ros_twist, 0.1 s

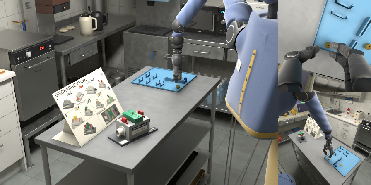R 249 -845 82, 0 1 -100, -35 -94 -1, 28, tips 0 -26 177, 15 25 178, -15 24 178. Base. Camera 775 1456 1025, -11 -91 -40, -99 13 -2

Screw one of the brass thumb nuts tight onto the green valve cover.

twist: {linear: {x: -0.015, y: -0.015, z: -0.092}, angular: {x: 0.00, y: 0.02, z: 0.05}}
gripper: {position: 0.028}
thumb: {thumb_x: 0.000, thumb_y: 0.000, thumb_z: 0.000}
index: {index_x: 0.000, index_y: 0.000, index_z: 0.000}
middle: {middle_x: 0.000, middle_y: 0.000, middle_z: 0.000}
cmd_vel: {linear: {x: 0.000, y: 0.000}, angular: {z: 0.00}}
